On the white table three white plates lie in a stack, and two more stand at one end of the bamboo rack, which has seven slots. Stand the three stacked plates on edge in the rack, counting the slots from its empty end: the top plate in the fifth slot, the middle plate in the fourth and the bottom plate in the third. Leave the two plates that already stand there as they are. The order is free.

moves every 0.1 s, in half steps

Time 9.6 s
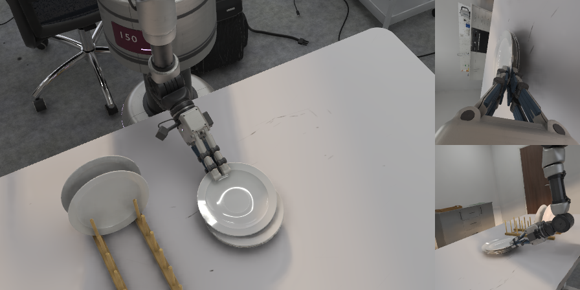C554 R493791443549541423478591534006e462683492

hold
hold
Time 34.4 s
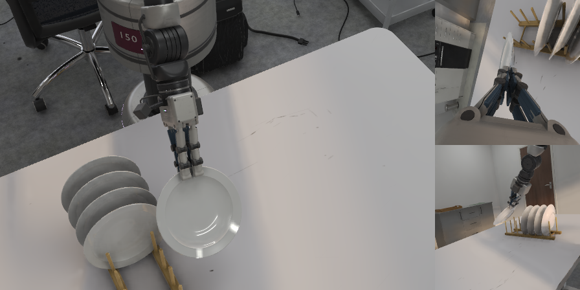C554 R478745415513574435457564564004e459642517

R462434463513518532500
R458444462511520532500
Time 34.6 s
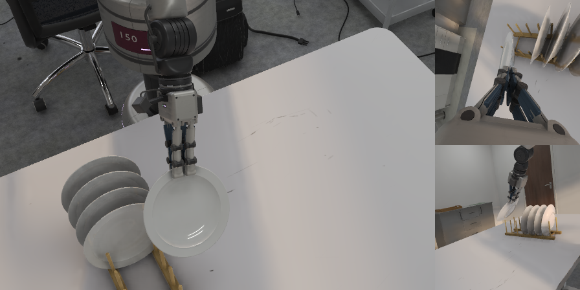C554 R474738412500579439455555570004e460641517

R460456466509520531500
R461468471509520531500
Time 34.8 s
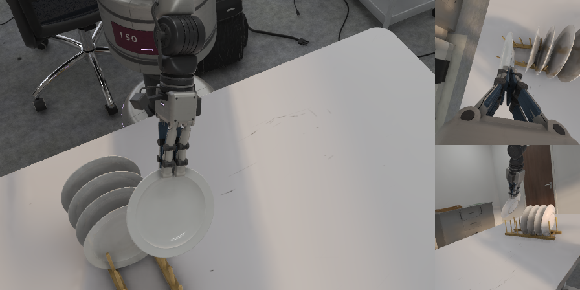C554 R471734409490581442454548575004e462643516

R462478474509522531500
R462492474509520531500
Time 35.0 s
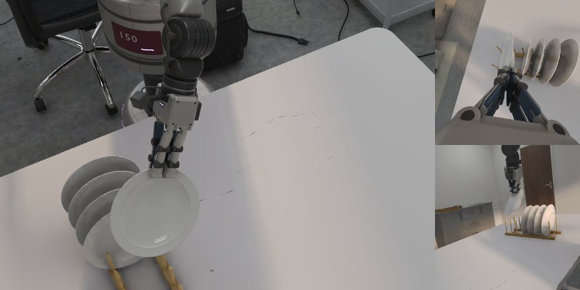C554 R466730406473581448456538581004e464647513

R463502477510518530500
R467512482509518527500
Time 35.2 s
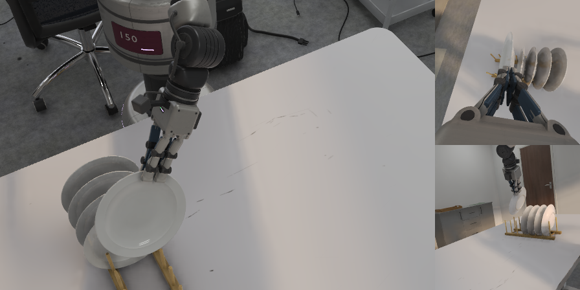C554 R462730403461579453458530586004e466652508

R472518485509516524500
R480520490506510518500
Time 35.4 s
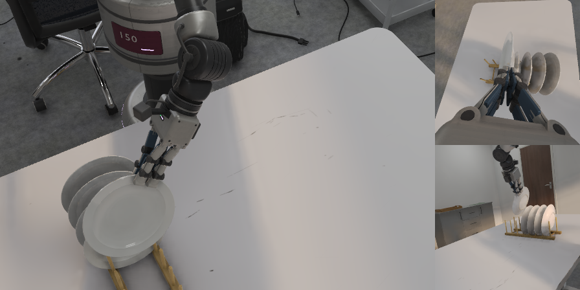C554 R459732402452577459462524589004e468659504

R484516495504506512500
R491508499502504508500
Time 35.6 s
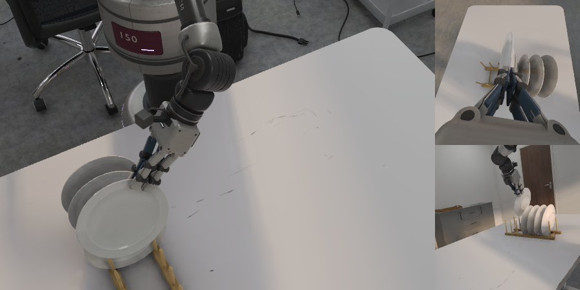C554 R457734401448576462463520591004e469663502

hold
R501502498
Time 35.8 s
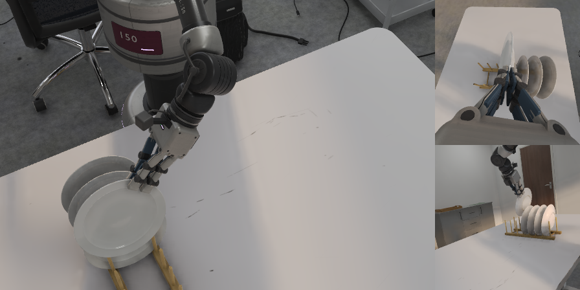C554 R457734401446575463463519591004e469664501

hold
hold
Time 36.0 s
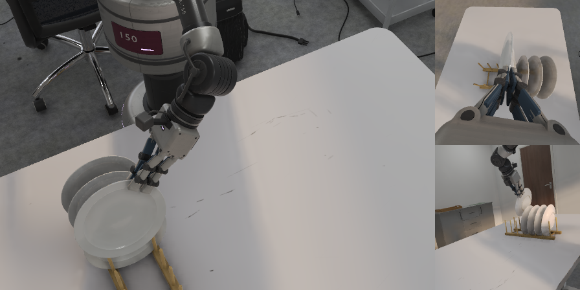C554 R457734401446575462463519591004e469665501

hold
R502498501499500502500
hold
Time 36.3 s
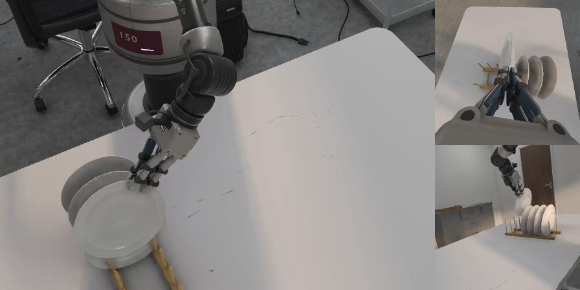C554 R457734401446575462463519591004e469665501

hold
R504538490507502504500
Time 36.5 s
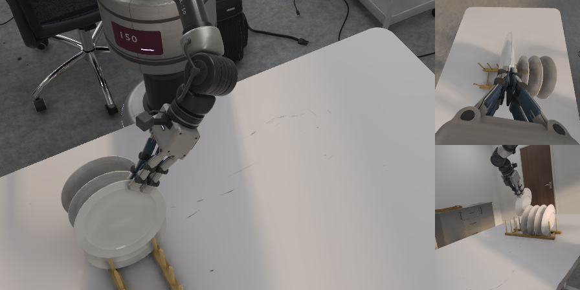C554 R457734401446575462463519591004e469665501

R510576480513502506500
R514596473515500507500
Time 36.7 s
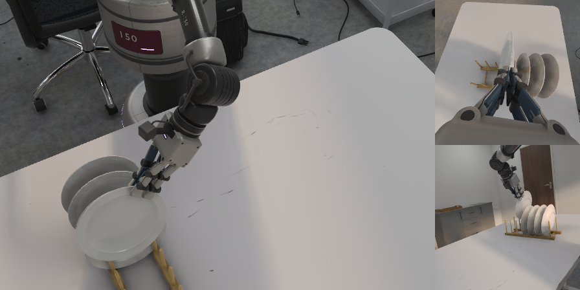C554 R457742399444576467464514592004e471674497

R516576470507496507500
R514560478503496507500
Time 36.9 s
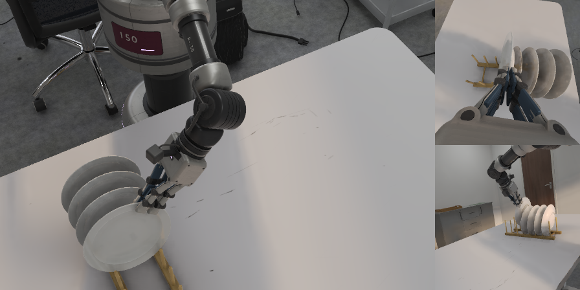C554 R459750396443576469463509592004e472687494

R510560483
R505558489499498502500
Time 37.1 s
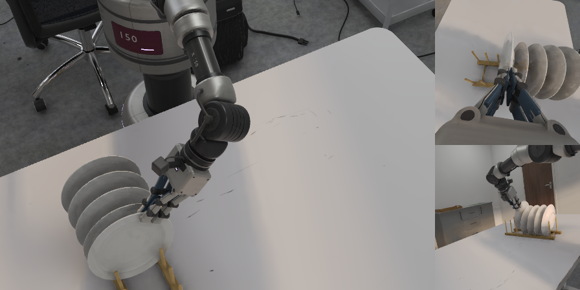C554 R460757395442576470462508592004e473698492

R500538496
R501522498
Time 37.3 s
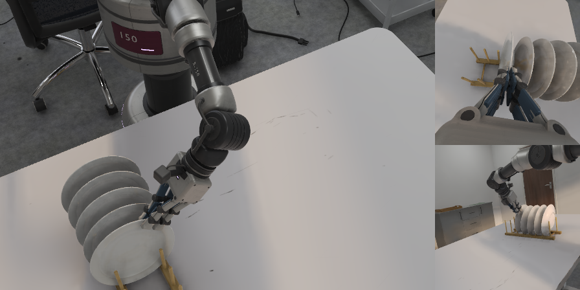C554 R460761394442576469462508592004e473701492

hold
R501504498498498499500
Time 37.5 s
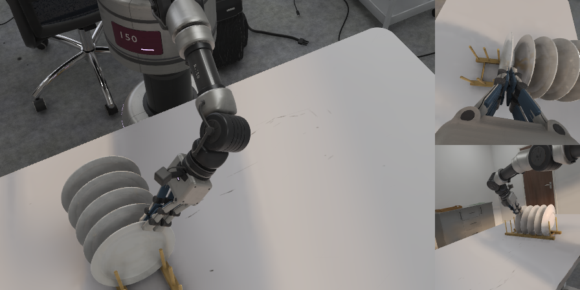C554 R460763394442575469462508592004e474702492

hold
hold
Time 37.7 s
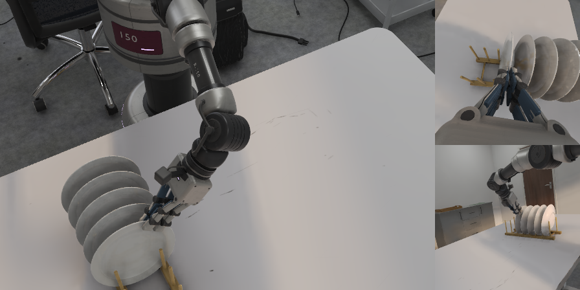C554 R460763394442575469461509592004e473700492

R502502497500500500514
R502502497501500498500
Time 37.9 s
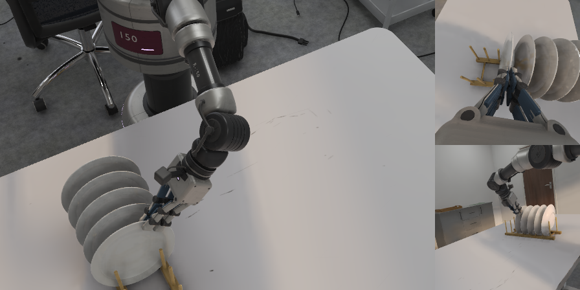C554 R460763394442575469461509592005e474701492

hold
R498500499
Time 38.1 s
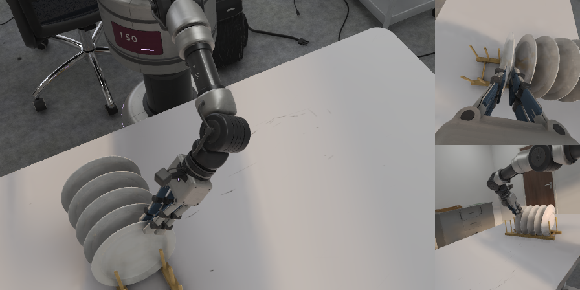C554 R461763394443576469461508592018e473703492

hold
R507490504
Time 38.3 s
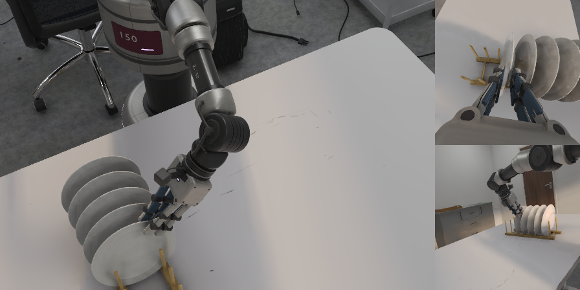C554 R461763394443576469461509592020e473703492

R519474512
R535452519
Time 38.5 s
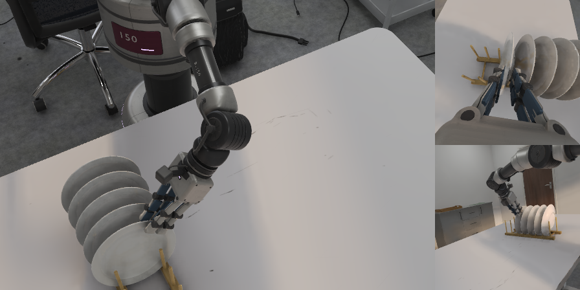C554 R462761395443576469461509592020e474699492

R547438527
R553430528
